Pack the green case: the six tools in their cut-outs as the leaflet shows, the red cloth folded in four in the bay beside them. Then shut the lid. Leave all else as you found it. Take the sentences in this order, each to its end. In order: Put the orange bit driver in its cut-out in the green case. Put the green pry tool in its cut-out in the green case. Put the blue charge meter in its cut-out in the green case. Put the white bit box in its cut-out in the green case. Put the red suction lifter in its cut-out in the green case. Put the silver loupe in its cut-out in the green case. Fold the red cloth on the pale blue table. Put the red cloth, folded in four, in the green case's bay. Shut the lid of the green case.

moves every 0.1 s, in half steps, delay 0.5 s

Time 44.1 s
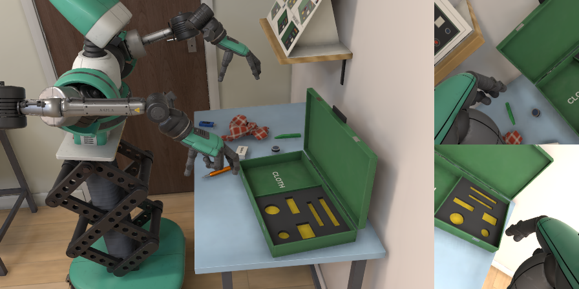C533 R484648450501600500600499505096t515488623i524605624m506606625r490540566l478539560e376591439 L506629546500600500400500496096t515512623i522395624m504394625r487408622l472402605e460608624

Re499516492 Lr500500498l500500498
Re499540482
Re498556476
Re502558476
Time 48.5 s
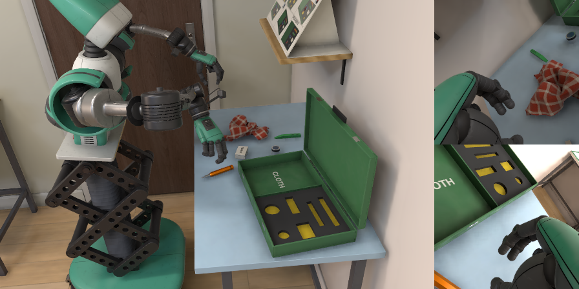C533 R485687524500600499552500415032t515524624i523571625m506570625r490540566l479539560e458612467 L480667625515599497403515519035t515478624i524428625m506428625r490459566l479461560e382621685

R500512500500502500500 L500500500
hold
hold
hold
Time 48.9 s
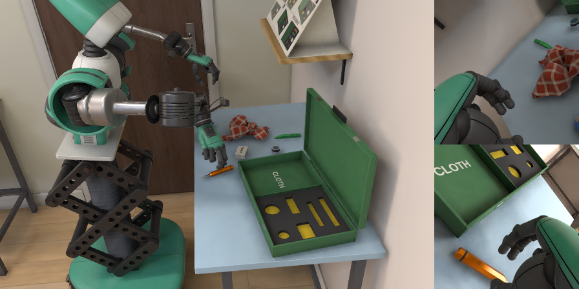C533 R485701533500600500545500411033t515523624i524571625m506571625r490540566l479539560e464620479 L476672636517598496404518522036t515478624i524427625m506428625r490460566l479461560e370616683

hold
L500498498498500500500
L499498492492498501500
L499496484486496503500
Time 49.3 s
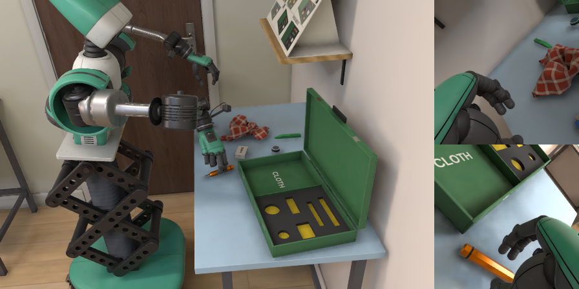C533 R485705533500600500543500410033t515523624i524571625m506571625r490540566l479539560e464622480 L476672636517598496404518522036t515478624i524427625m506428625r490460566l479461560e370617682

L498492476478496504500
L500488470470494502500e504488498
L501486466462490505500e502480500
L503480462456488505500e508480497
L505472457450486506500e506482498
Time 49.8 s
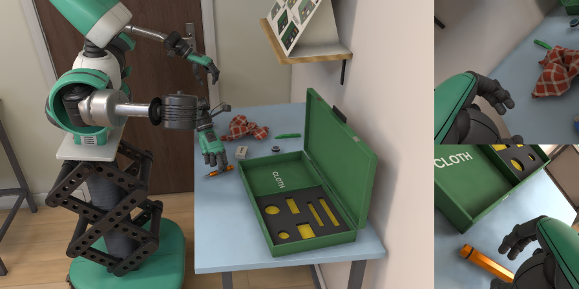C533 R485704533500600500543500410033t515523624i524571625m506571625r490540566l479539560e464622480 L476672635517598494404518521036t515478624i524427625m506428625r490460566l479461560e370617682

L509466457444482508500e504480500
L513458459439478511500e508476499
L517452465433474511500e512474497
L526446472427470512500e514474497
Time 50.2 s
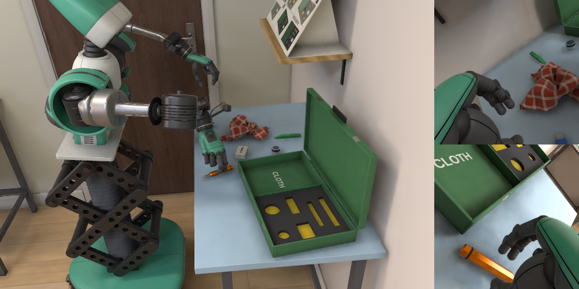C533 R485704533500600500543500410033t515523624i524571625m506571625r490540566l479539560e464622480 L476669628515595474402518512036t515478624i524427625m506428625r490460566l479461560e370615682

L533440481423466514500e518474497
L540440493421462514500
L547440508419456517500
L552448526415452519500
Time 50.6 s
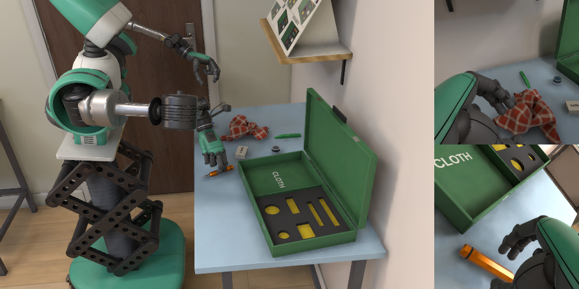C533 R485704533500600500543500410033t515523624i524571625m506571625r490540566l479539560e464622480 L478662618515579440401513492036t515478624i524427625m506428625r490460566l479461560e372610682

L557458538413448519500
L556470542411448521500
L551482534406452526500e543508507
L546494520398456528500e545530512
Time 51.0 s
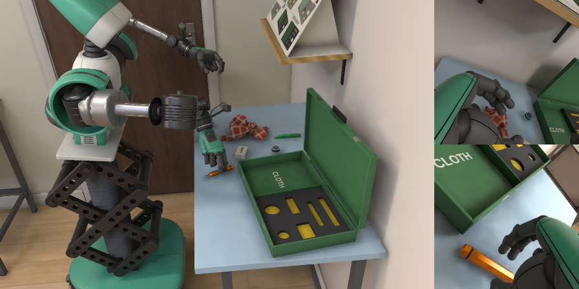C533 R485704533500600500543500410033t515523624i524571625m506571625r490540566l479539560e464622480 L485648613528538412407491466036t515478624i524427625m506428625r490460566l479461560e375605681

L539506507388462531500e545556516
L532518499378466536500e539574517
L526522502373466538500e529584516
L519530509373466540500e523586510
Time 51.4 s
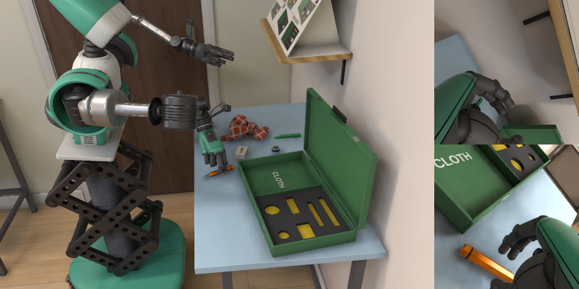C533 R485704533500600500543500410033t515523624i524571625m506571625r490540566l479539560e464622480 L498637620559489420427450453036t515478624i524427625m506428625r490460566l479461560e382600681

L509532517375466540500e510582505
R498500500 L502540524379464538500e494580500
L491540533383462537500
L481548538387460539500e473576490
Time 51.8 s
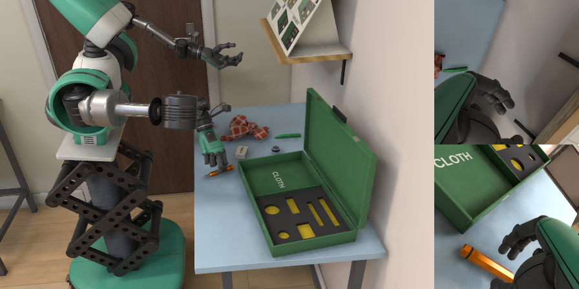C533 R485704533500600500543500410033t515523624i524571625m506571625r490540566l479539560e464622480 L508636625585458467454411495036t515478624i524427625m506428625r490460566l479461560e391611684

L475546540393460537500e463564489
L467542541398460534500e457556485
L459538541404458534500e449550484
L455532542410458531500e448542480
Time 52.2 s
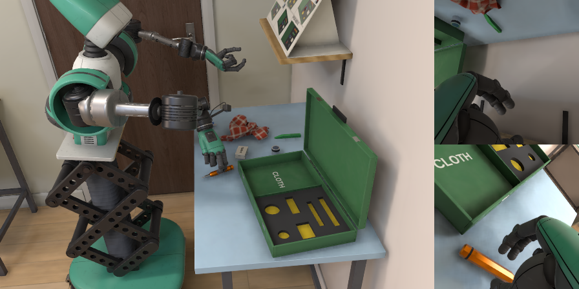C533 R485704533500600500543500410033t515523624i524571625m506571625r490540566l479539560e464621480 L511644630595482524471430565036t515478624i524427625m506428625r490460566l479461560e394629685

L453526542418460529500e446534480
L453522542426462526500e446526480
L453518538434464523500e448520480
L455510536441468521500e452512482
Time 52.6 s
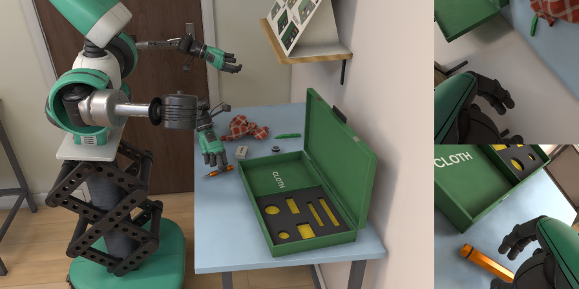C533 R485705533500600500543500410033t515523624i524571625m506571625r490540566l479539560e464622480 L505657640581538544458486590036t515478624i524427625m506428625r490460566l479461560e386643683

L456506532449472518500e456510481
L462502529455474514500e461506483
L466502525463478511500e465502485
L472500520471482510500e473500488
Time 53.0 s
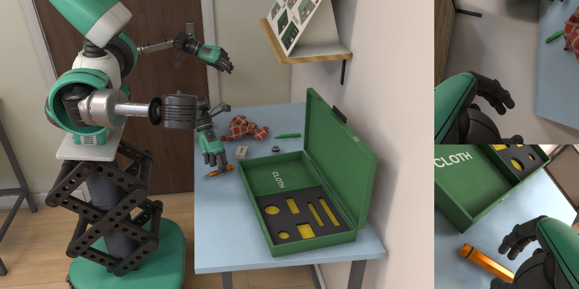C533 R485704533500600500543500410033t515523624i524571625m506571625r490540566l479539560e464622480 L494665648557578528432526568036t515478624i524427625m506428625r490460566l479461560e374651678

L479498516479486508500e479498492
L485498511486490505500e485500493
L493500507492494503500e492500497
L498498502
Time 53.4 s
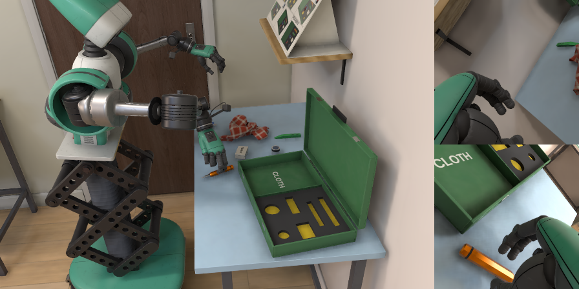C533 R485704533500600500543500410033t515523624i524571625m506571625r490540566l479539560e464622480 L484667654542591504415537538036t515478624i524427625m506428625r490460566l479461560e364654674

hold
hold
hold
R502502500
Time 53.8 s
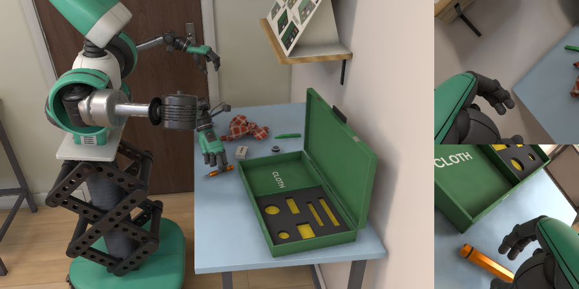C533 R485704533500600500543500410033t515523624i524571625m506571625r490540566l479539560e464622480 L479667657537593493410538522036t515478624i524427625m506428625r490460566l479461560e359654672

R506504500502498500500t500502500i500497500m500498500
R506508500t500504500i500498500m500499500r500500499
R506508500500498500500t501514497i499494498m500494498r500500497l500500498
R504510500t500501500i500499500m501500500r500500499l499500500
R500510500t501509498i500495499m500495499r500500499l500500499
R500510500t499494501i501502501m500501501r500500502l500500501
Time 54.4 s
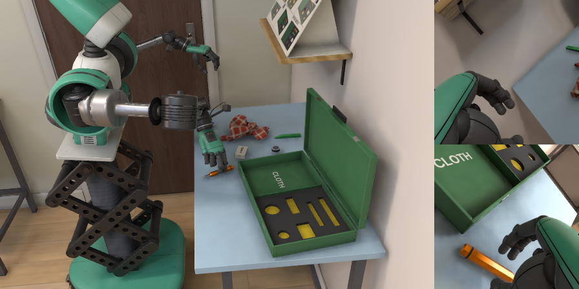C533 R485705533500600500543500410033t515523624i524571625m506571625r490540566l479539560e464622480 L479667658537593492410538520036t515478624i524427625m506428625r490460566l479461560e359654672

R500508500t500503500i500499500m500498500r500500501l501500500
R500508498t499494502i500503501m500502501l500500501
R500510498
R500510500
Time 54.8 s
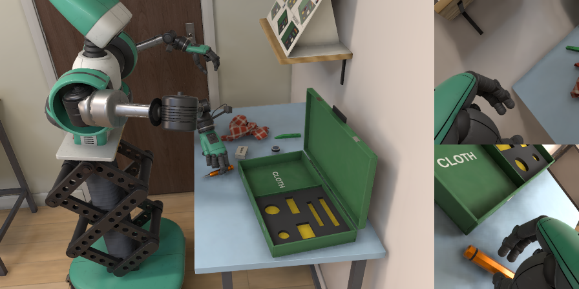C533 R487706533500600500544500410020t516531623i523566624m506567624r490540565l479539558e464623480 L479667658537593492410538520036t515478624i524427625m506428625r490460566l479461560e359654672

R500510500t500498500
R500500500t500498500
hold
R500500500
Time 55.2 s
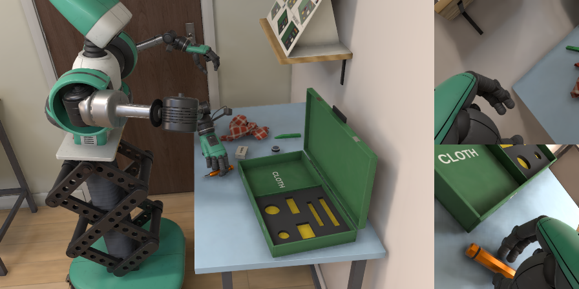C533 R486709533500600500544500410022t515530623i524567625m506567624r490540566l479539559e465624481 L479667658537593492410538520036t515478624i524427625m506428625r490460566l479461560e359654672

hold
hold
Ri501501500
R500500502
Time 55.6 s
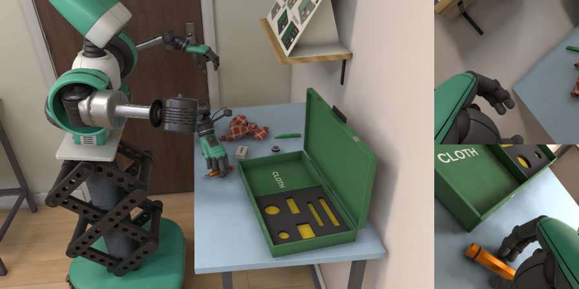C533 R486709533500600500544500410026t515526624i523568625m506568625r490540566l478539560e465624481 L479667658537593492410538520036t515478624i524427625m506428625r490460566l479461560e359654672

R500498504
Rt500505500i500496500m500496500
hold
R500498500t500505500i499495500m500496500
Rt500504500i500495500m500496500
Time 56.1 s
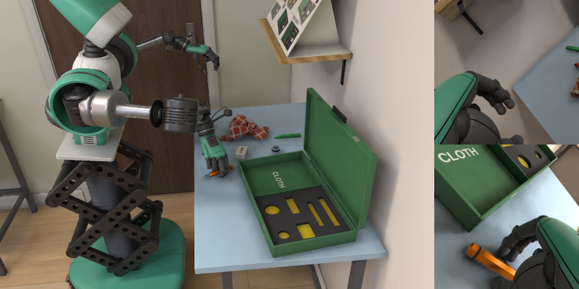C533 R486709533500600500544500410027t515525624i524568625m506568625r490540566l478539560e465624480 L479667658537593492410538520036t515478624i524427625m506428625r490460566l479461560e359654672

Rt500504500i500495500m500496500
Rt500504500i500495500m500496500
Rt500499500i500499500m500495500
Rt501505498i499498499m500498499
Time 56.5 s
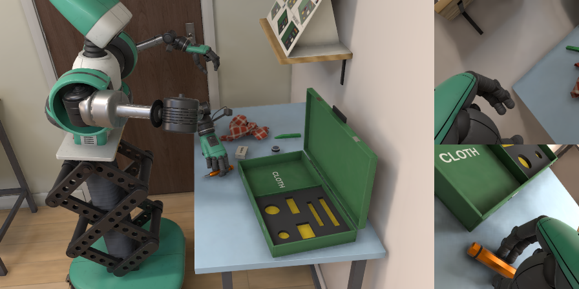C533 R487709533500600500544500410020t515529624i524565625m506565625r490540566l478539560e465625481 L479667658537593492410538520036t515478624i524427625m506428625r490460566l479461560e359654672

Rt502515495i499494497m500495497r500501498l501500498
Rt502523492i498490497m500493496r500500497
R500494500t502523492i498489497m499491496l501500497
R500484500500498500500t502521492i498489496r500500497
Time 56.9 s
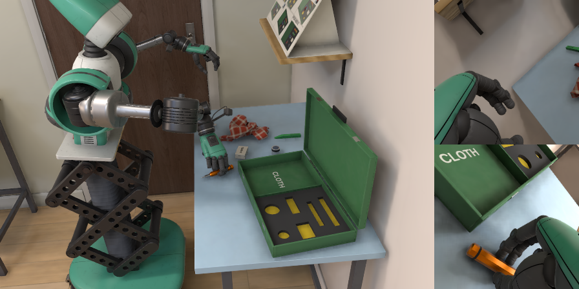C533 R487709533500600500544500410014t515532625i524561626m506561625r490540566l478539560e465624481 L479667658537593492410538520036t515478624i524427625m506428625r490460566l479461560e359654672

R502464498498494498500r500500497l501500497
R506442496498492498500r500500497
R515430489498488498500m500490495r500500497l500500498
R530434476496480496500i498488496r500500497l500500498e483450467
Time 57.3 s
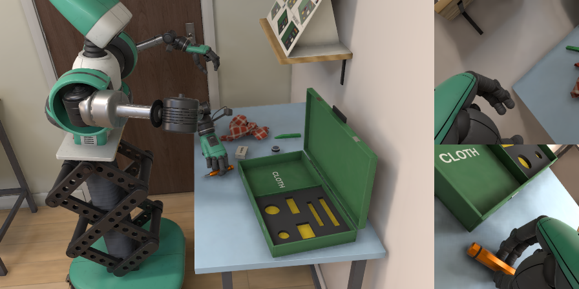C533 R487709533500600500544500410012t515534624i524560625m507560625r490540564l479539558e465624481 L479667658537593492410538520036t515478624i524427625m506428625r490460566l479461560e359654672

R549450458495472492500
R568470442495464488500r500501498l500501498
R581488431493460489500
R586496425493460487500e461490435
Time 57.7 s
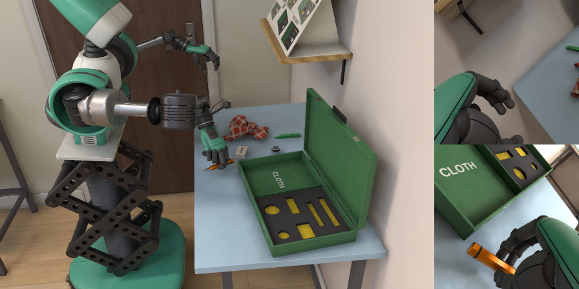C533 R488700533501600499548499413011t515534624i524560625m506561625r490540560l479539555e464621479 L479667658537593492410538520036t515478624i524427625m506428625r490460566l479461560e359654672

R588500423495460486500r499501499l500501499
R588502423495460486500e452516432
R590500423495460486500e451536434
R590502421495460486500r500501499l500501499e453538444
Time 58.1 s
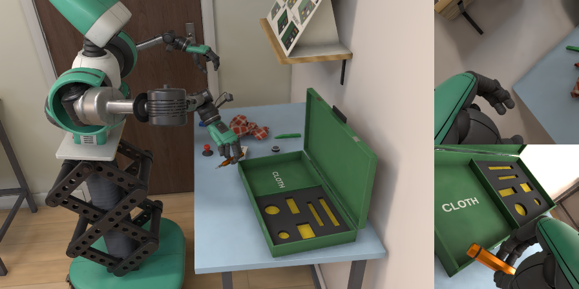C533 R500690523508600496567492426011t515534624i523560625m506560625r491540558l479540552e459612469 L479667658537593492410538520036t515478624i524427625m506428625r490460566l479461560e359653672

R592502418495460484500e458524455
R592500420495460484500e470514470
R590500423495460486500e476522478
R590500421497460486500e489524489
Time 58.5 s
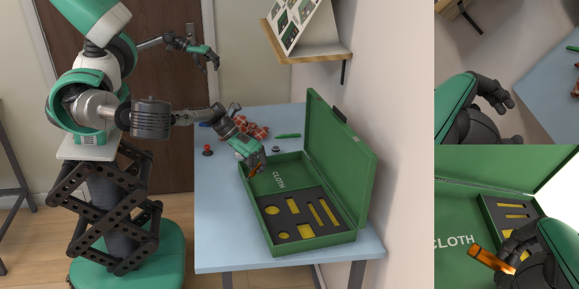C533 R519690507517598495584482449011t515534624i523560625m506560625r490541557l478541551e450612456 L479667658537593492410538520036t515478624i524427625m506428625r490460566l479461560e359654672

R588504423497460486500e502514502
R585508431497462486500e524508520
R576516448497468486500e537510533
R564526469499474488500
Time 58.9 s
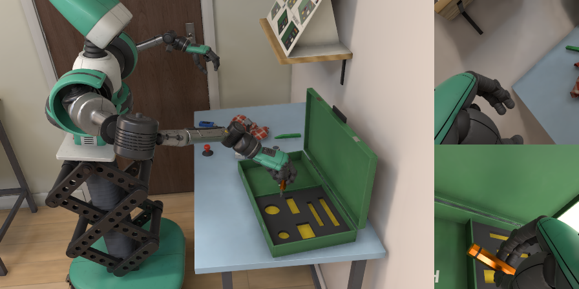C533 R539690490528596497593472477011t515534624i523560625m506560625r490542556l478542551e442618446 L479667658537593492410537520036t515478624i524427625m506428625r490460566l479461560e359654672

R547532486499482492500
R532526497500490494500
R516518503500494498500
hold
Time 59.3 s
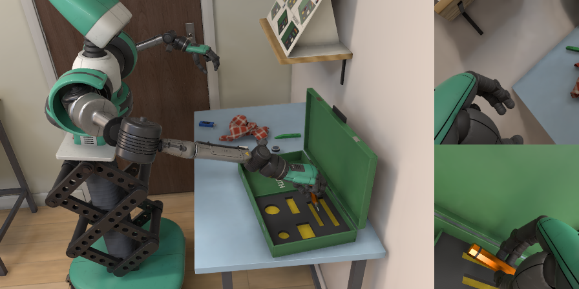C533 R558692475535593503593464504011t515534624i523560625m506560625r490542556l478542551e443621447 L479667657537593492410538520036t515478624i524427625m506428625r490460566l479461560e359654672

hold
hold
hold
R500500502
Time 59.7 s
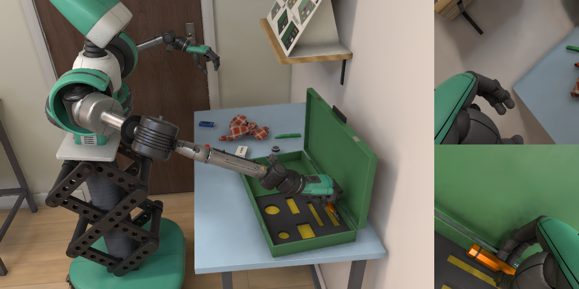C533 R567698472539592506590460516011t515534624i523560625m506560625r490542556l478542551e451625455 L479667658537593492410537520036t515478624i524427625m506428625r490460566l479461560e359654672

R498502506
R499502508
R499502508500500498500
R499502510
R497504508
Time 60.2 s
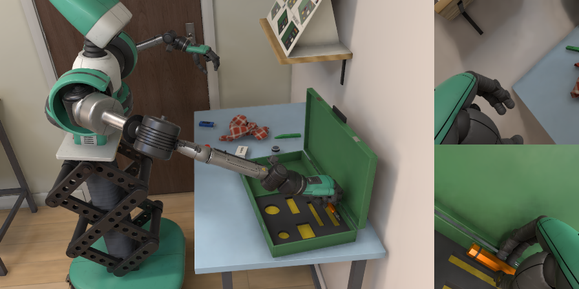C533 R567698473539592507590460516011t515534624i523560625m506560625r490542556l478542551e452626456 L479667658537593492410538520036t515478624i524427625m506428625r490460566l479461560e359654672

R497506508
R498508504
R500508502
R500510502
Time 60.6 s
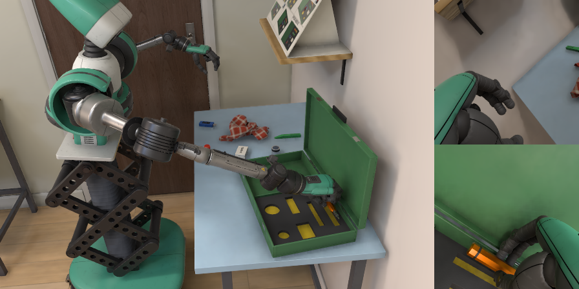C533 R567699474540591507590460517011t515534624i523560625m506560625r490542556l478542551e452627456 L479667658537593492410538520036t515478624i524427625m506428625r490460566l479461560e359654672

R500510502
R500510500
hold
R500498500t501520493r500501500
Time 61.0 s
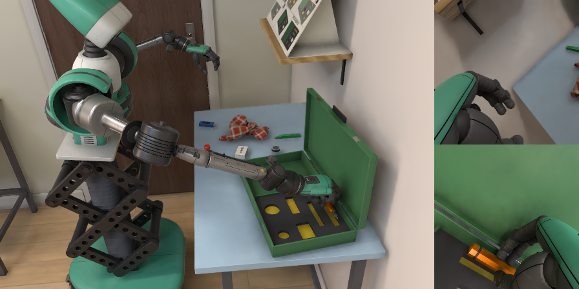C533 R567700476540591507590459516011t515534624i523560625m506560625r490542556l478542551e451629455 L479667658537593492410538520036t515478624i524427625m506428625r490460566l479461560e359654672

hold
hold
hold
hold
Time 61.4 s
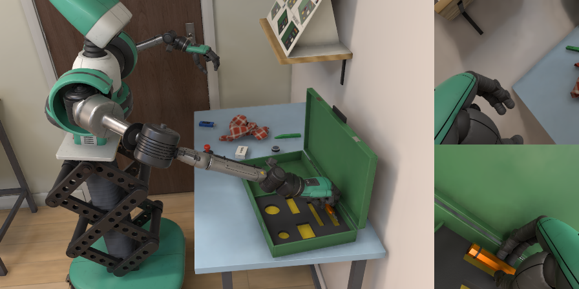C533 R567702476540591507590459516011t515534624i523560625m506560625r490542556l478542551e451631456 L479667658537593492410538520036t515478624i524427625m506428625r490460566l479461560e359654672

hold
R500500498t501515495i499492497m500493497
Rt500504499i500498499m500498499
Rt500499500i500501500m500501500
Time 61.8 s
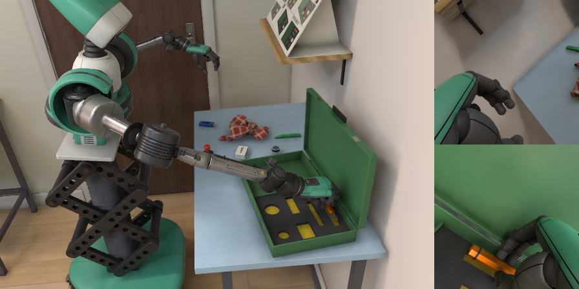C533 R567702476540591507590459517011t514534624i523560625m506560625r490543556l478542551e451631456 L479667658537593492410537520036t515478624i524427625m506428625r490460566l479461560e359654672

Rt500498500i500501500m500501500
Rt500498500i500502500m500501500
Rt500497500i500502500m500502500
Rt500496500i499503500m500503500
Rt500495500
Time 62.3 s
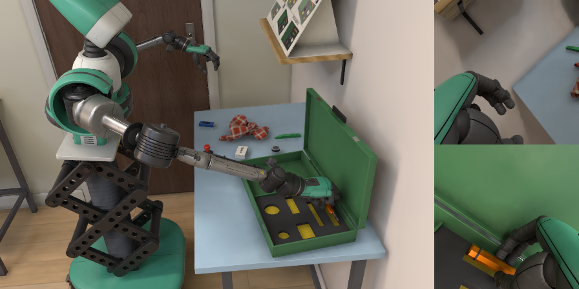C533 R567702476540591507590459516013t514533624i524561625m507561625r490543556l478542551e451631456 L479667658537593492410538520036t515478624i524427625m506428625r490460566l479461560e359654672

Ri500501500m500500499
Rt500495501m500499500
hold
hold
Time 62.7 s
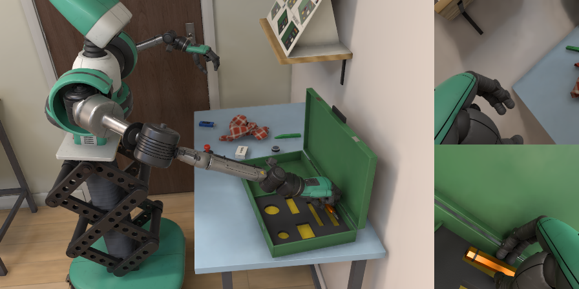C533 R567702476540591507590459516016t514532624i524563625m507564625r490543556l478542551e451631456 L479667658537593492410538520036t515478624i524427625m506428625r490460566l479461560e359654672

hold
R498500500t499496501
R496492500
R490478499
R474458498t500499500r500499501l500499501
R456446498502500500500t501501500m500501500r500500503
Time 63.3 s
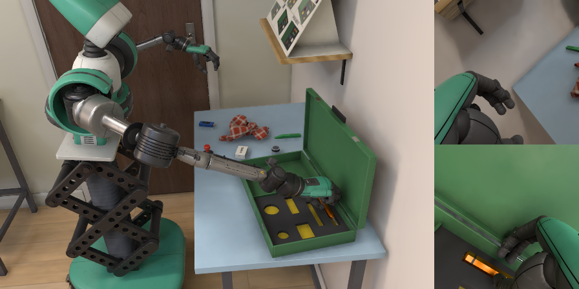C533 R567702476540591507590459516020t514530624i524565625m506564625r490543556l478542551e451631456 L479667658537593492410538520036t515478624i524427625m506428625r490460566l479461560e359654672

R436456497t501502500i500501500r500499504l500499504
R420474498r500500505l501497505
R406488498500498502500r500498506l501499506
R394496498r500500504
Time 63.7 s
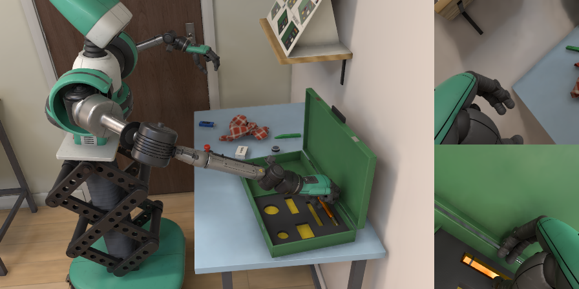C533 R565699476540591507590459517023t514526624i524565625m506564625r490543556l478542551e450629454 L479667658537593492410537520036t515478624i524427625m506428625r490460566l479461560e359654672

R388500499r500500502l500501503
R385502497r500500502l500500502
R387500497
R389500497
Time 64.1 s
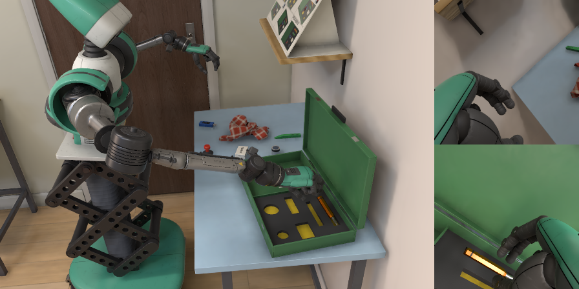C533 R550690475540591507590459516022t515528624i524566625m507565625r490542561l478539555e437624442 L479667658537593492410538520036t515478624i524427625m506428625r490460566l479461560e359654672

R399500496r500499501
R411502497
R438502499e436506501
R462502501e458508501
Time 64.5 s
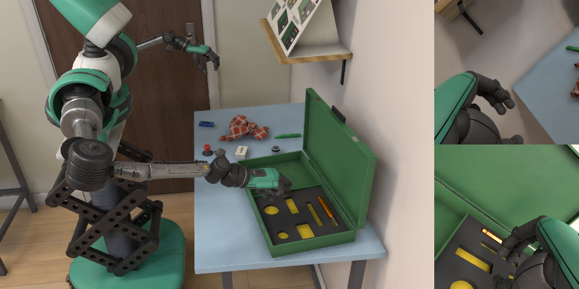C533 R527690474540591507590459517022t515528624i524566625m507565625r490541565l478539559e416626432 L479667658537593492410538520036t515478624i524427625m506428625r490460566l479461560e359654672

R484502499
hold
R500502500
hold
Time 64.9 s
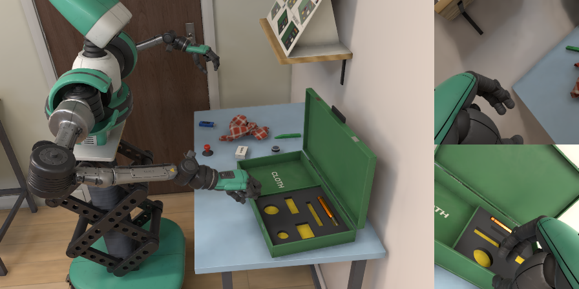C533 R506690473540591507590459517022t515528624i524566625m507565625r490540566l478539559e396627428 L479667658537593492410538520036t515478624i524427625m506428625r490460566l479461560e359654672

B500500501
B504502509
B512507524
R502500502500500500500 B520512542
B527516555
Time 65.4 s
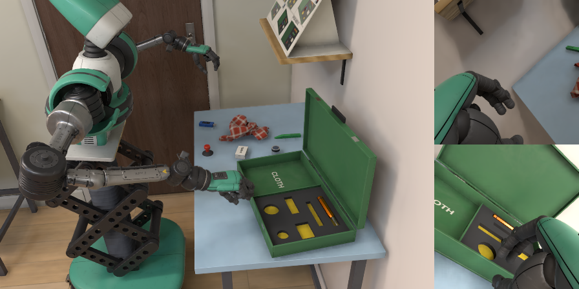C533 R503690473540591507590460517022t515528624i524566625m507565625r490540566l478539559e390628429 L479667658537593492410538520036t515478624i524427625m506428625r490460566l479461560e359654672

B531518563
B532519566
B530519565
B526517558
